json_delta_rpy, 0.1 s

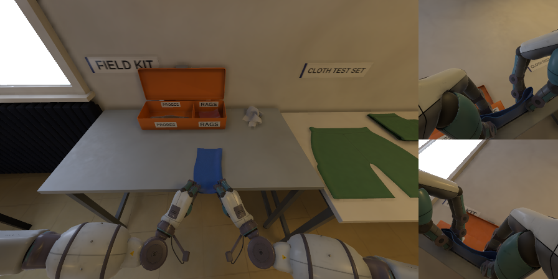R 500 -38 838, 77 38 -52, 47 21 85, 0, tips 22 51 151, 29 70 154, 5 71 154. L 501 57 839, 78 -36 -51, -48 18 -86, 0, tips 22 -50 152, 29 -68 153, 6 -64 154. Base. Head 0 45. Camera 196 0 1447, 71 0 -71, 0 -100 0

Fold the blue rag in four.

{"right": {"position": {"x": 2.0, "y": -0.4, "z": 3.4}, "rotation": {"roll": -0.1, "pitch": 2.3, "yaw": -0.1}}, "left": {"position": {"x": 1.9, "y": 0.2, "z": 3.6}, "rotation": {"roll": 0.1, "pitch": 2.3, "yaw": 0.0}}}
